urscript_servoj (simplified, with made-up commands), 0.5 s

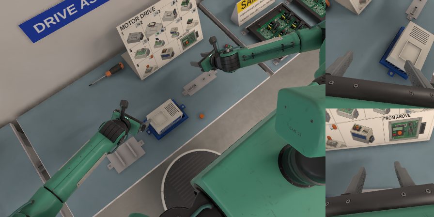R joints 40 62 -78 121 9 -56 -104, 533 -275 118, 68 7 -73, 9 -100 -1, 61. L joints 67 55 -104 119 -125 30 10, 480 123 139, 26 -59 -77, -91 -40 0, 110. Torso joints 818. Base. Camera 174 228 1064, 27 -22 -94, -62 -79 1
right: servoj([0.7031, 1.0747, -1.3692, 2.1049, 0.1554, -0.9721, -1.8067])
right: rq_move(114)
left: servoj([1.1740, 0.9539, -1.8090, 2.0782, -2.1894, 0.5191, 0.1719])
left: rq_move(1)
set_torso([0.818])
set_base([0.000, 0.000, 0.0000])

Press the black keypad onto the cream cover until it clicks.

right: servoj([0.6051, 1.0884, -1.2984, 2.0766, 0.0279, -1.1675, -1.5206])
left: servoj([1.0356, 1.0619, -1.6715, 2.0067, -2.3543, 0.5148, 0.4145])
set_base([0.000, 0.000, -0.0001])
